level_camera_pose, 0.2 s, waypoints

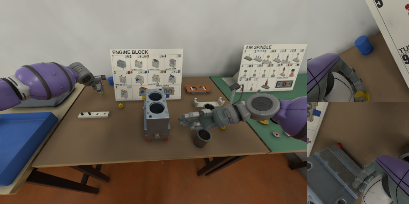R 117 323 232, -100 0 -6, -1 97 26, 38, tips 15 20 124, 24 73 125, 6 73 126, -10 40 66. L -328 415 499, 0 100 0, 31 0 -95, 8, tips 15 -35 124, 23 -58 125, 6 -57 125, -10 -42 56. Base. Head 0 45. Camera 1264, 0 71 71, 100 0 0
R529581308400500494499597526038t500500500i500500500m500500500r500500500 L418604375500600500531500405008t500500500i500500500m500500500r500500500 B500500500 E500500

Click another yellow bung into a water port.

R528581308400500494499597526038i500499500r500500499 L419603373503600500531499405000t502485495i498509497m500507497r500499500
